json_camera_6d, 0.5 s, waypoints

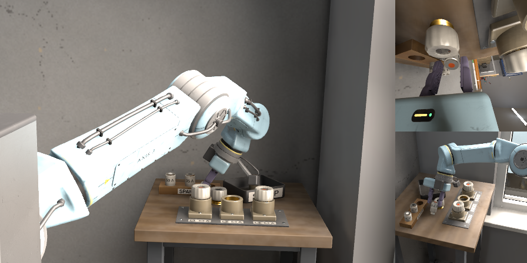R 19 131 1266, -52 81 27, -20 19 -96, 36. Camera 414, 2 -98 -19
{"arm": {"position": [0.019, 0.131, 1.266], "rotation": [0.830, 0.554, -0.061, -0.197, 0.188, -0.962], "gripper": 0.036}}

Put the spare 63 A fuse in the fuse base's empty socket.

{"arm": {"position": [0.017, 0.135, 1.270], "rotation": [0.832, 0.552, -0.059, -0.195, 0.191, -0.962], "gripper": 0.000}}
